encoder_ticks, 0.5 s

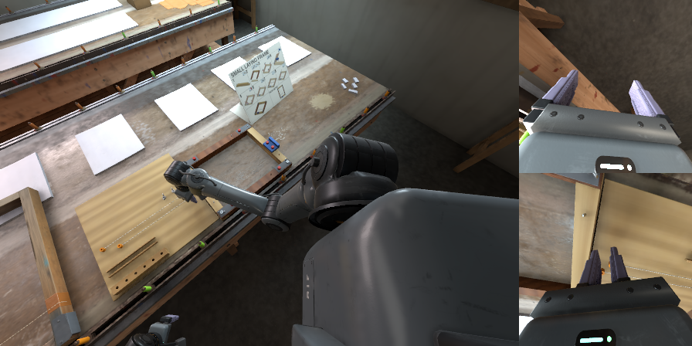R joints 10 3 14 89 0 -100 4, 480 -356 874, 0 0 -100, 31 95 0, 20. L joints 8 -2 -15 77 -7 -86 22, 463 128 783, 0 0 -100, 0 100 0, 94. Torso joints 537. Base. Head -83 60. Camera 168 -66 1654, 6 -49 -87, -99 -12 0
2165,2077,2204,3061,2053,911,2090,20,2145,2029,1879,2926,1968,1073,2297,94,537,0,0,2048,1102,2734

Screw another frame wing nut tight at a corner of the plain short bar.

2430,2141,2165,2747,2161,955,2260,20,2145,2029,1880,2925,1968,1072,2297,94,537,0,0,2048,1102,2734
